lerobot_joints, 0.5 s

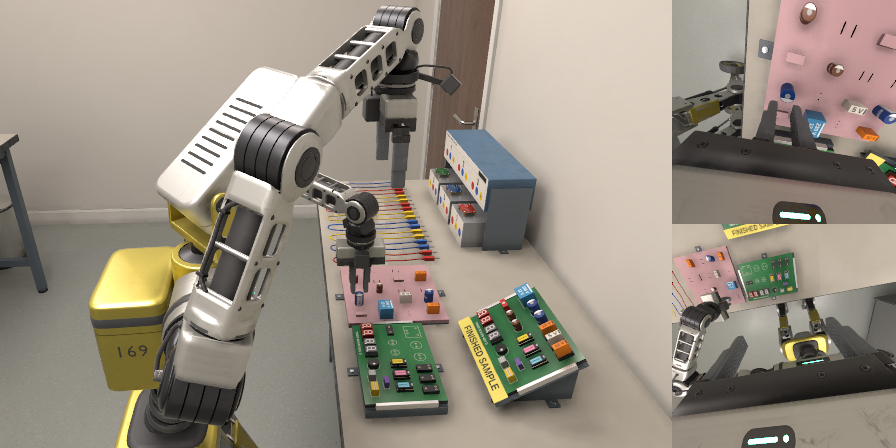R joints 160 -12 -130 48 -8 109 -132, 337 52 476, 0 0 -100, 0 -100 0, 110. L joints 96 80 -104 123 87 -82 -50, 345 330 59, 0 -1 -100, 100 -4 0, 20. Torso joints 414. Base. Camera 149 -753 793, 11 88 -46, 99 -12 1
{"right_j1.pos": 160.5, "right_j2.pos": -12.4, "right_j3.pos": -130.2, "right_j4.pos": 48.5, "right_j5.pos": -7.5, "right_j6.pos": 109.4, "right_j7.pos": -132.0, "right_grip.pos": 100, "left_j1.pos": 96.0, "left_j2.pos": 79.8, "left_j3.pos": -104.2, "left_j4.pos": 122.7, "left_j5.pos": 86.7, "left_j6.pos": -82.0, "left_j7.pos": -49.6, "left_grip.pos": 18, "t1.pos": 414.1, "forward.pos": 0.0, "left.pos": 0.0, "turn_left.pos": 0.0}

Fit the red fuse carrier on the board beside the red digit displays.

{"right_j1.pos": 160.5, "right_j2.pos": -12.4, "right_j3.pos": -130.2, "right_j4.pos": 48.5, "right_j5.pos": -7.6, "right_j6.pos": 109.4, "right_j7.pos": -132.0, "right_grip.pos": 100, "left_j1.pos": 93.8, "left_j2.pos": 89.6, "left_j3.pos": -101.0, "left_j4.pos": 105.5, "left_j5.pos": 87.9, "left_j6.pos": -83.0, "left_j7.pos": -76.6, "left_grip.pos": 18, "t1.pos": 414.1, "forward.pos": 0.0, "left.pos": 0.0, "turn_left.pos": 0.0}
